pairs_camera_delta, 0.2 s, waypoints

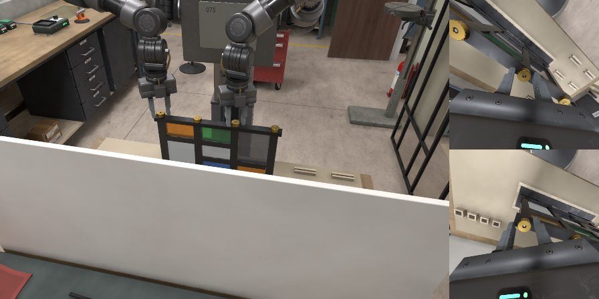R -210 -122 1085, -1 79 62, 93 -22 30, 38. L 35 -89 1046, -1 79 61, 98 -13 18, 38. Base. Camera 1722, 1 -79 -62

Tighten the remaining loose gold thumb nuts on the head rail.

R: position x=+0 y=+0 z=+0 rotation rx=+0.4 ry=-23.3 rz=-18.3 | L: position x=+0 y=+0 z=+0 rotation rx=+0.4 ry=-23.8 rz=-18.7 | base forward=+0 left=+0 turn_left=+0.0
